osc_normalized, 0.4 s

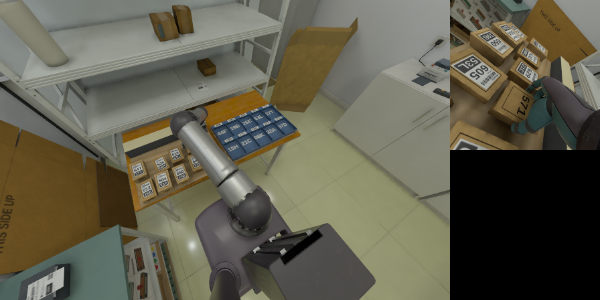R 628 43 815, -1 0 -100, -1 100 0, 53, tips 15 0 125, 15 90 126, 6 45 63, -10 42 56, -22 41 51. Base. Camera 6 120 1619, 49 -27 -83, -47 -88 0

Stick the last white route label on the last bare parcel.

[0.001, -0.001, 0.231, -0.005, -0.006, 0.000, -0.20, 0.000, -0.009, 0.000, -0.001, 0.027, 0.000, 0.000, 0.002, 0.037, 0.003, -0.003, 0.022, -0.001, -0.001, 0.015, 0.000, 0.000, 0.000]
